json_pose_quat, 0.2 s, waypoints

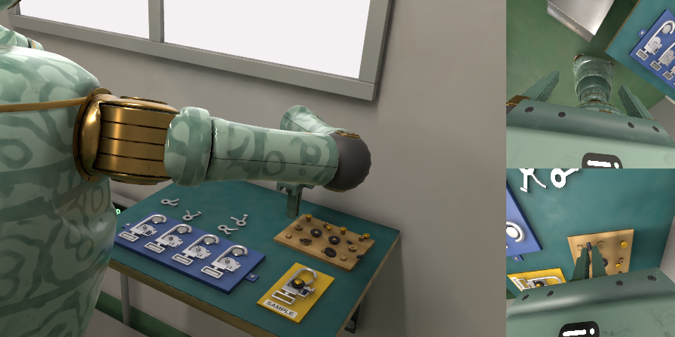R 513 -413 63, 1 0 -100, 96 -28 1, 7. L 318 99 199, 0 0 -100, 1 -100 0, 110. Camera -477 -493 629, 89 16 -42, 21 -98 6
{"right": {"position": [0.513, -0.413, 0.063], "rotation": [0.002, 0.800, 0.599, 0.002], "gripper": 0.007}, "left": {"position": [0.318, 0.099, 0.199], "rotation": [0.000, -1.000, -0.003, 0.002], "gripper": 0.110}}

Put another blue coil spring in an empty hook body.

{"right": {"position": [0.485, -0.363, 0.065], "rotation": [0.001, 0.691, 0.723, -0.002]}, "left": {"position": [0.319, 0.099, 0.199]}}
